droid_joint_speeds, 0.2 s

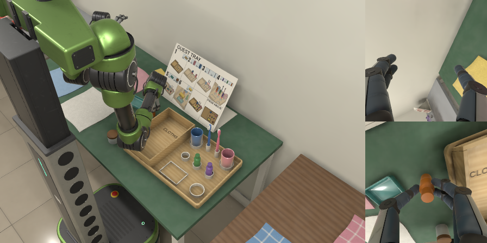R joints -32 4 95 29 -70 131, 438 67 63, 0 0 -100, -20 -98 0, 22, tips 0 -20 145, 12 19 147, -12 19 147. L joints 32 14 99 0 -86 -15, 628 538 236, 85 33 -40, -42 -3 -91, 118, tips 0 68 146, 12 -67 147, -12 -67 147. Torso joints 687. Base. Camera -362 -972 1312, 49 49 -72, 72 -70 0

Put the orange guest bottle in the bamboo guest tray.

[0.00, 0.02, 0.26, -0.04, -0.24, 0.14, 0.95, 0.000, 0.000, 0.000, 0.000, 0.000, 0.000, 0.000, 0.000, 0.000, 0.00, 0.00, 0.00, 0.00, 0.00, 0.00, 0.06, 0.000, 0.000, 0.000, 0.000, 0.000, 0.000, 0.000, 0.000, 0.000, 0.000, 0.000, 0.000, 0.00]
